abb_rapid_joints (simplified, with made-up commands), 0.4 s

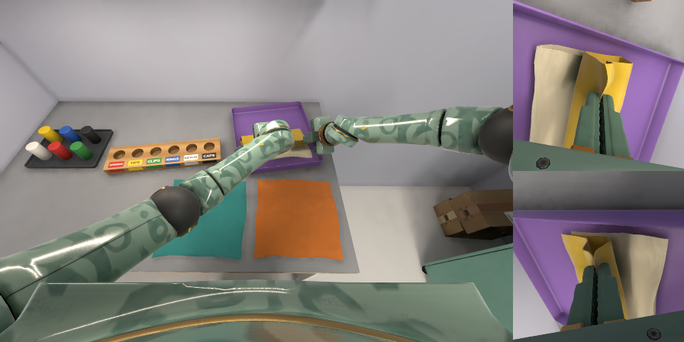R joints 82 32 -119 75 -140 26 -28, 610 -181 861, 56 25 -79, -79 -14 -60, 2. L joints 45 -13 -50 52 13 -92 1, 582 4 866, 57 26 -78, 78 13 61, 2. Torso joints 396. Base. Head 0 57. Camera 117 0 1419, 54 0 -84, 0 -100 0
T_ROB_R: MoveAbsJ [81.5,31.6,-118.8,75.5,-139.8,25.7,-28.0], v10, fine, tool0;
T_ROB_R: g_MoveTo 2.3;
T_ROB_L: MoveAbsJ [45.2,-12.9,-49.9,52.1,13.4,-92.5,1.3], v10, fine, tool0;
T_ROB_L: g_MoveTo 2.0;
Set_torso [396.0];
Set_base [0.0,0.0,0.0];
Set_head [0.0,57.3];

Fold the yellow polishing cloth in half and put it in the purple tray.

T_ROB_R: MoveAbsJ [79.3,33.1,-118.5,77.6,-142.1,26.3,-27.1], v80, fine, tool0;
T_ROB_R: g_MoveTo 0.0;
T_ROB_L: MoveAbsJ [42.6,-12.4,-51.5,53.6,14.9,-94.0,3.5], v80, fine, tool0;
T_ROB_L: g_MoveTo 1.5;
Set_base [-0.1,-0.2,0.0];
